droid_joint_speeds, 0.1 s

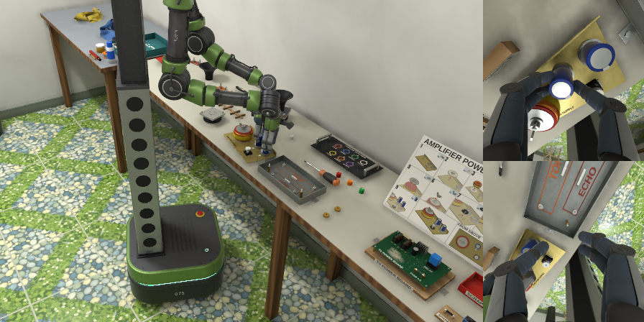R joints 15 -14 101 39 -76 103, 397 -238 128, 0 0 -100, -57 -82 0, 45, tips 0 -32 145, 12 31 146, -12 31 147. L joints -33 10 63 42 -76 81, 394 -70 58, -1 0 -100, -51 -86 0, 24, tips 0 20 144, 12 -21 146, -12 -21 146. Torso joints 839. Base. Camera -54 -1666 1101, 19 79 -58, 98 -20 4

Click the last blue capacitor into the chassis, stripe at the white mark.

[0.00, 0.00, 0.00, 0.00, 0.00, 0.00, 0.64, 0.000, 0.000, 0.000, 0.000, 0.000, 0.000, 0.000, 0.000, 0.000, -0.01, 0.04, -0.17, 0.02, 0.10, -0.08, 0.93, 0.000, 0.000, 0.000, 0.000, 0.000, 0.000, 0.000, 0.000, 0.000, 0.000, 0.000, 0.000, 0.00]
